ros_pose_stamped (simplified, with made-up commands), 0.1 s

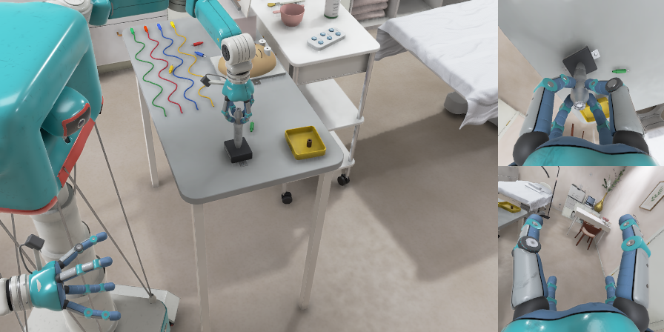R 319 -382 1143, 90 42 -7, 38 -87 -32, 126, tips 0 -73 123, 72 0 123, 0 72 123, -72 0 123. L 463 268 992, 1 0 -100, -70 71 -1, 24, tips 0 17 122, 19 0 123, 0 -20 123, -17 0 123. Base. Camera 615 -897 1961, -7 71 -70, 99 12 2
right_pose: {position: {x: 0.3191, y: -0.3817, z: 1.1432}, orientation: {x: -0.731, y: -0.042, z: -0.633, w: 0.252}}
right_gripper: {position: 0.1261}
right_thumb: {thumb_x: 0.0000, thumb_y: -0.0725, thumb_z: 0.1232}
right_index: {index_x: 0.0724, index_y: 0.0000, index_z: 0.1233}
right_middle: {middle_x: 0.0000, middle_y: 0.0724, middle_z: 0.1233}
right_ring: {ring_x: -0.0724, ring_y: 0.0000, ring_z: 0.1233}
left_pose: {position: {x: 0.4629, y: 0.2678, z: 0.9924}, orientation: {x: -0.379, y: 0.925, z: -0.002, w: 0.003}}
left_gripper: {position: 0.0239}
left_thumb: {thumb_x: 0.0000, thumb_y: 0.0168, thumb_z: 0.1219}
left_index: {index_x: 0.0195, index_y: 0.0000, index_z: 0.1232}
left_middle: {middle_x: 0.0000, middle_y: -0.0205, middle_z: 0.1232}
left_ring: {ring_x: -0.0175, ring_y: 0.0000, ring_z: 0.1229}
base: {forward: 0.0000, left: 0.0000, turn_left: 0.000}

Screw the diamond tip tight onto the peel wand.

right_pose: {position: {x: 0.3192, y: -0.3820, z: 1.1431}, orientation: {x: -0.730, y: -0.042, z: -0.633, w: 0.252}}
left_pose: {position: {x: 0.4630, y: 0.2666, z: 0.9927}, orientation: {x: -0.375, y: 0.927, z: -0.002, w: 0.003}}
left_gripper: {position: 0.0345}
left_thumb: {thumb_x: 0.0000, thumb_y: 0.0248, thumb_z: 0.1219}
left_index: {index_x: 0.0270, index_y: 0.0000, index_z: 0.1227}
left_middle: {middle_x: 0.0000, middle_y: -0.0280, middle_z: 0.1227}
left_ring: {ring_x: -0.0254, ring_y: 0.0000, ring_z: 0.1224}
